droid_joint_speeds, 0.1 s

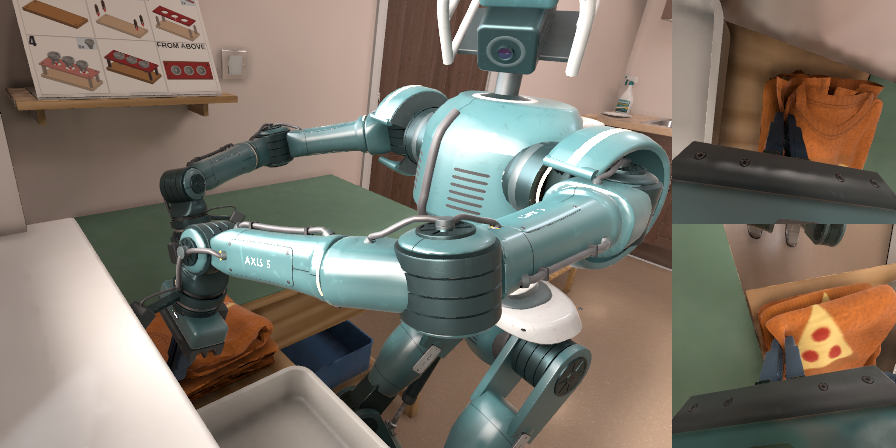R joints 72 41 -79 87 93 -80 -155, 491 -158 61, -10 30 -95, -30 90 31, 6. L joints 88 16 -103 78 81 -63 82, 562 21 67, 25 -14 -96, 26 -94 21, 4. Torso joints 352. Base. Camera 585 549 516, -40 -83 -39, -91 41 7

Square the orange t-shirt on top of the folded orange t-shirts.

[-0.03, 0.06, 0.00, 0.08, -0.01, 0.02, 0.01, 1.00, 0.00, 0.00, 0.00, 0.00, 0.00, 0.00, 0.00, 1.00, 0.000, 0.000, 0.000, 0.00]
